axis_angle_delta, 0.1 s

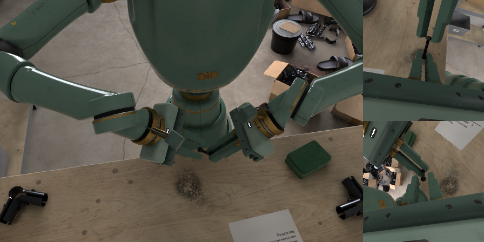R 454 -94 166, 0 70 -71, 83 -40 -40, 19. L 453 -54 136, 1 -75 -66, -100 -1 -1, 8. Camera 832 -185 759, -61 10 -79, 16 99 -1

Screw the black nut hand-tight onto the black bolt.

right position: -0.1 0.0 0.1; rotation: 0.00 -0.70 0.71 29.4
left position: 0.0 0.0 0.0; gripper: 0.0
